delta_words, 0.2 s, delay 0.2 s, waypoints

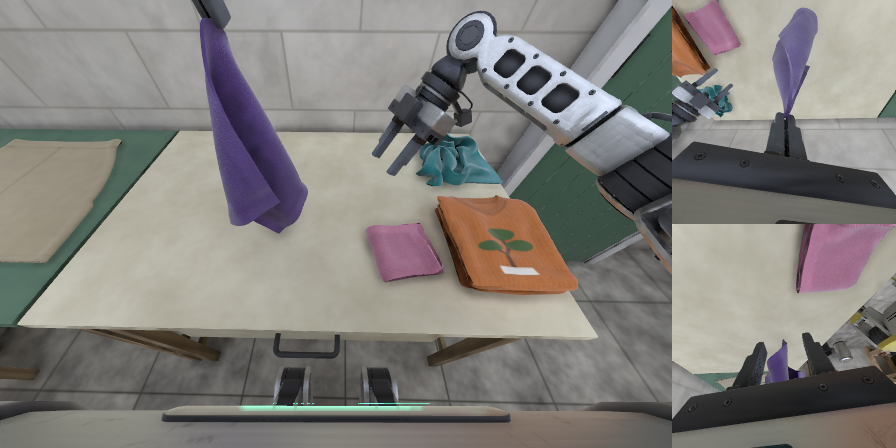R 101 276 379, -50 85 -19, 38 2 -92, 50. L -134 49 334, 13 93 34, -93 0 36, 2. Base. Head 0 52. Camera 1235, 0 79 62, 100 0 0

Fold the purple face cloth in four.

R left 37 up 7 near 29 tipnear 3 cw 9 tipleft 12 L left 1 down 1 tipaway 0 close 2 B499500501 E499500
